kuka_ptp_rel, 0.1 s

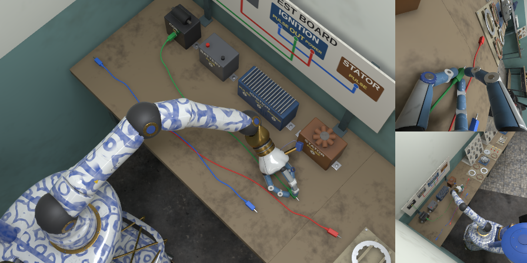R joints 14 64 -30 70 142 -48 -11, 490 -488 19, -27 -77 -58, -91 1 41, 16, tips 0 -16 147, 14 8 147, -14 9 147. Torso joints 493. Camera 6 -545 1550, 30 24 -92, 53 -85 -5

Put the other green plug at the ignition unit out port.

PTP_REL {A1 -0.02, A2 0.03, A3 -0.01, A4 0.07, A5 -0.03, A6 0.07, A7 0.09}
GRIP(0.0)
SET_thumb({thumb_x 0.0, thumb_y 2.3, thumb_z -1.1})
SET_index({index_x -2.6, index_y -1.9, index_z -1.2})
SET_middle({middle_x 2.0, middle_y -1.4, middle_z -1.1})
